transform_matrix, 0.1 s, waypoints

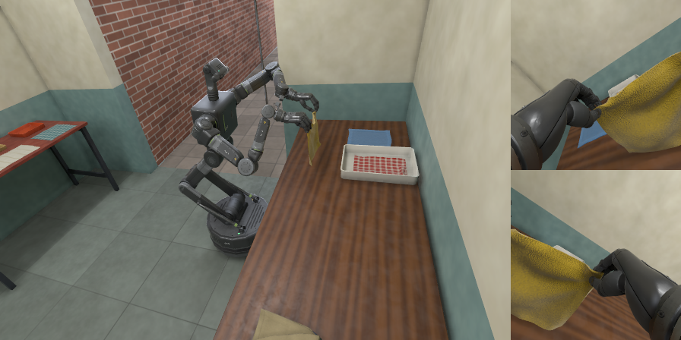R 591 -110 292, 52 11 -85, 85 1 53, 0, tips 19 47 122, 20 60 127, 4 51 124, -12 48 122, -28 51 109. L 589 105 292, 52 -10 -85, -85 0 -52, 0, tips 15 -45 122, 21 -61 126, 3 -60 126, -12 -52 121, -27 -54 109. Base. Camera 829 -1388 986, -33 74 -58, 94 31 -13
right matrix: -0.063 0.851 0.522 0.591 0.994 0.008 0.108 -0.110 0.088 0.526 -0.846 0.292; gripper: 0.000; thumb: 0.019 0.047 0.122; index: 0.020 0.060 0.127; middle: 0.004 0.051 0.124; ring: -0.012 0.048 0.122; little: -0.028 0.051 0.109
left matrix: -0.052 -0.851 0.522 0.589 -0.995 -0.002 -0.102 0.105 0.088 -0.524 -0.847 0.292; gripper: 0.000; thumb: 0.015 -0.045 0.122; index: 0.021 -0.061 0.126; middle: 0.003 -0.060 0.126; ring: -0.012 -0.052 0.121; little: -0.027 -0.054 0.109
base: 0.000 0.000 0.000

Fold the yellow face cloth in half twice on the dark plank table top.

right matrix: -0.048 0.870 0.492 0.631 0.996 0.003 0.092 -0.112 0.079 0.494 -0.866 0.292; thumb: 0.020 0.072 0.108; index: 0.020 0.035 0.117; middle: 0.005 0.046 0.121; little: -0.027 0.052 0.109
left matrix: -0.039 -0.871 0.489 0.627 -0.996 -0.004 -0.087 0.107 0.077 -0.490 -0.868 0.291; thumb: 0.020 -0.071 0.108; index: 0.020 -0.038 0.117; middle: 0.004 -0.050 0.121; ring: -0.012 -0.054 0.122
base: 0.001 0.000 0.000
